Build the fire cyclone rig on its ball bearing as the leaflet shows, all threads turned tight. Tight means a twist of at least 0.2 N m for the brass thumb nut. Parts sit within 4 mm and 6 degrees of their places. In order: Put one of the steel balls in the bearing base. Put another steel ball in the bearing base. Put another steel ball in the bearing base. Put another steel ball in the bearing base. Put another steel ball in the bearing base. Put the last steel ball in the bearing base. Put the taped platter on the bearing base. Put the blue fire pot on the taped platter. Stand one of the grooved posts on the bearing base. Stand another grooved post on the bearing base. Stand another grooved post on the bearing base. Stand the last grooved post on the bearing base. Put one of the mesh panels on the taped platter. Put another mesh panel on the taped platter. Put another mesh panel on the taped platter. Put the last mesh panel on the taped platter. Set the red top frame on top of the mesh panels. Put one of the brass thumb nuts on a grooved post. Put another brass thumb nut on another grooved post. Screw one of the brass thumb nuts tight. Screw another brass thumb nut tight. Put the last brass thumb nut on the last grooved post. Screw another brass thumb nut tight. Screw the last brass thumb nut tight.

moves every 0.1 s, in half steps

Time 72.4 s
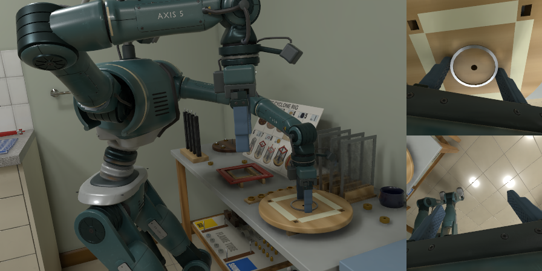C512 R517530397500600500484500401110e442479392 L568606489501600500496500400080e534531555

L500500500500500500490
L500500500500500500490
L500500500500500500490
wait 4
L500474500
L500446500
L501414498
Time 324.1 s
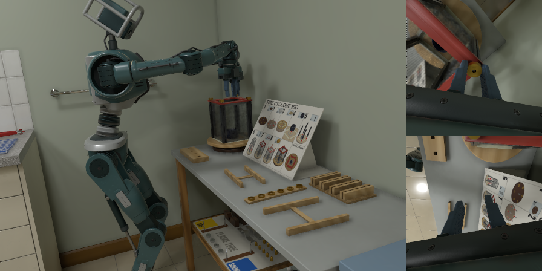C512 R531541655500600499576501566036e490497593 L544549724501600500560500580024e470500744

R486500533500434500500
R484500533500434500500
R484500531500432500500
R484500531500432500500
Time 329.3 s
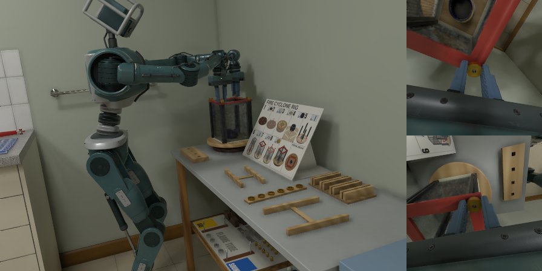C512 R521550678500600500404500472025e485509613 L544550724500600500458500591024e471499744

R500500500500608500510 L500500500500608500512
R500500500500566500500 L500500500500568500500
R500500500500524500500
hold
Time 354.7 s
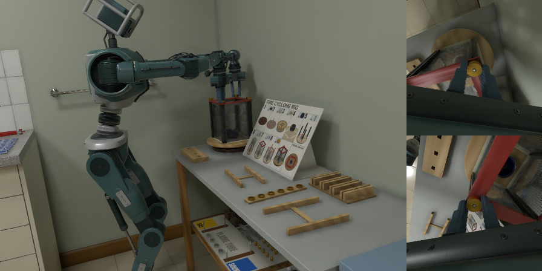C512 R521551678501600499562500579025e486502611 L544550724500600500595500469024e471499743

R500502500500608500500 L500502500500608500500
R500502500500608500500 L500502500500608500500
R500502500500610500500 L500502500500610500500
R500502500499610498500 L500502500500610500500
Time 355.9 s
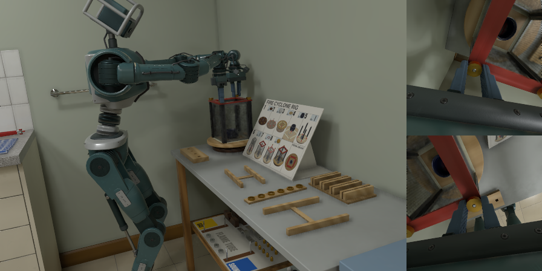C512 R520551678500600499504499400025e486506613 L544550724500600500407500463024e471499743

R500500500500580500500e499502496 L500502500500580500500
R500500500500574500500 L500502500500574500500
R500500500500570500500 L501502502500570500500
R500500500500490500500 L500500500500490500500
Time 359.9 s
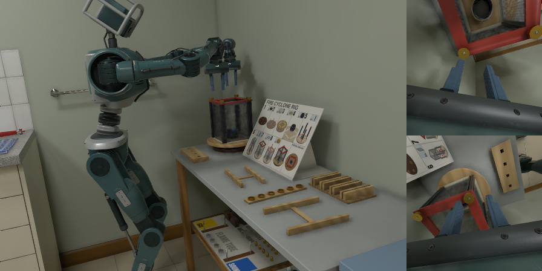C512 R516534672501600500402501481043e488500607 L536533726500600500402500519041e467493748

R451462422501500502507e515436390 L413460522498500501512
R448466419e503438393 L408466521
R453472430e495446414 L418472519
R464478446e491452436 L438478515501500502500
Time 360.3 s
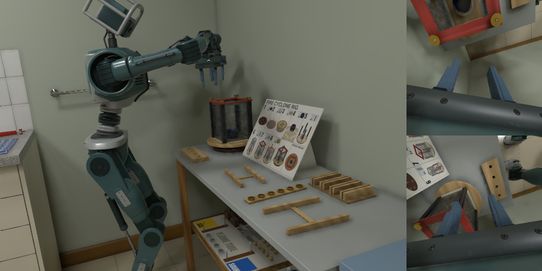C512 R506527656501600500402501481048e489486585 L518526730501600500402501519048e453491762

R478488467e492468463 L461486511
R492496488e496488485
R499500498499500502503e498494501 L498500501500500500503
Re499496504
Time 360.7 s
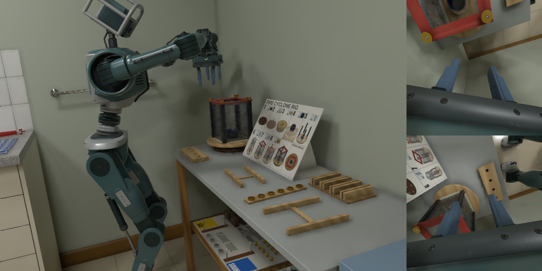C512 R504526653500600500402500481051e488482580 L515525731501600500402501520051e450491764

R500500500500500500500
hold
hold
hold
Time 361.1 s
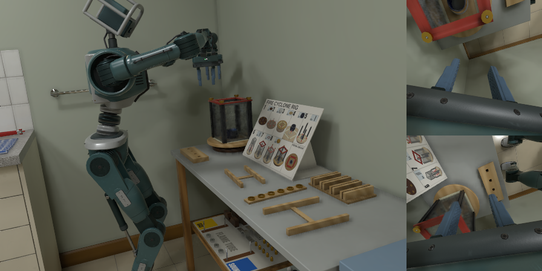C512 R504526653500600500402500481051e488482580 L515525731501600500402501519051e450491764

hold
hold
hold
hold
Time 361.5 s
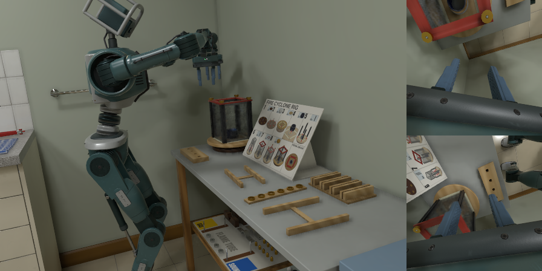C512 R504526653500600500402500481051e488482580 L515525731501600500402501519051e450491764

hold
hold
hold
hold
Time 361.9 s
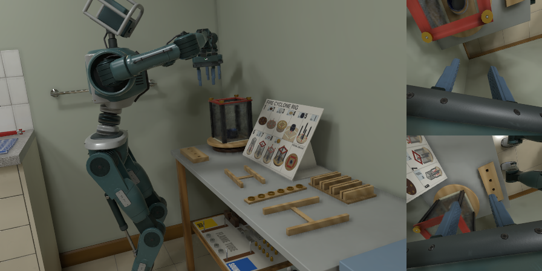C512 R504526653500600500402500481051e488482580 L515525731501600500402501519051e450491764

done
